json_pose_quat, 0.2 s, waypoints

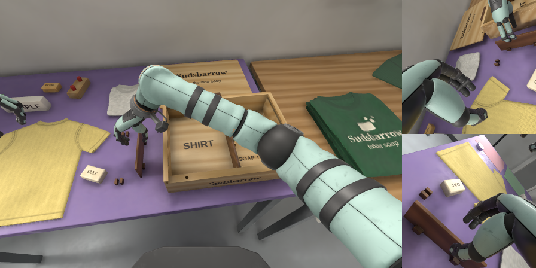R 446 189 82, 0 0 -100, -13 99 0, 36, tips 13 15 104, 18 64 105, 3 64 105. L 401 420 203, 0 0 -100, -82 57 0, 31, tips 13 -17 104, 17 -61 105, 4 -61 106. Base. Head 0 45. Camera 151 3 516, 59 0 -81, 0 -100 0
{"right": {"position": [0.446, 0.189, 0.082], "rotation": [0.001, 0.065, -0.998, 0.002], "gripper": 0.036, "thumb": [0.013, 0.015, 0.104], "index": [0.018, 0.064, 0.105], "middle": [0.003, 0.064, 0.105]}, "left": {"position": [0.401, 0.420, 0.203], "rotation": [0.002, 0.462, -0.887, 0.000], "gripper": 0.031, "thumb": [0.013, -0.017, 0.104], "index": [0.017, -0.061, 0.105], "middle": [0.004, -0.061, 0.106]}, "base": [0.000, 0.000, 0.000], "head": [0.000, 0.786]}

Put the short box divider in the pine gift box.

{"right": {"position": [0.446, 0.189, 0.076], "gripper": 0.037, "index": [0.018, 0.064, 0.104], "middle": [0.004, 0.064, 0.105]}, "left": {"thumb": [0.012, -0.017, 0.104], "index": [0.017, -0.061, 0.106], "middle": [0.004, -0.060, 0.106]}, "head": [0.001, 0.785]}
